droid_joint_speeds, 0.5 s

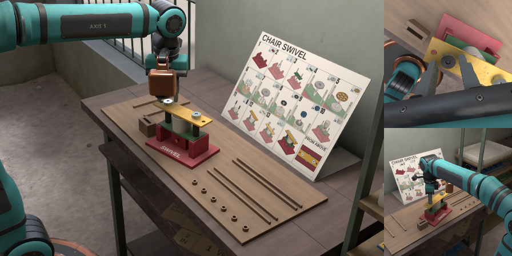R joints 11 -13 110 0 83 125, 513 -88 160, 0 0 -100, 69 -72 0, 35. Camera -212 -989 757, 57 63 -52, 74 -67 0

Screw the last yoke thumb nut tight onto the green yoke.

[0.00, 0.01, -0.26, 0.00, 0.25, 0.00, 0.68]
